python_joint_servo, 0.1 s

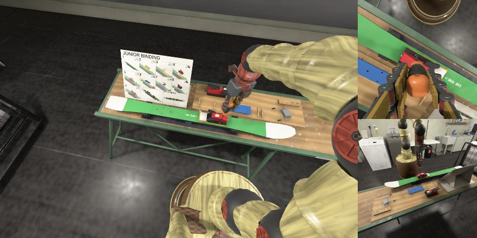R joints -2 -10 29 109 2 53 151, 456 22 249, -1 3 -100, -49 87 3, 31. Torso joints 257. Base. Camera 38 201 871, 46 6 -89, 14 -99 0
arm.servo_j([-0.031, -0.174, 0.507, 1.897, 0.036, 0.919, 2.638])
arm.gripper.move(0.031)
torso.move(0.257)
base.move(0.000, 0.000, 0.000)

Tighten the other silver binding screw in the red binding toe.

arm.servo_j([-0.040, -0.179, 0.506, 1.902, 0.025, 0.915, 2.850])
arm.gripper.move(0.022)
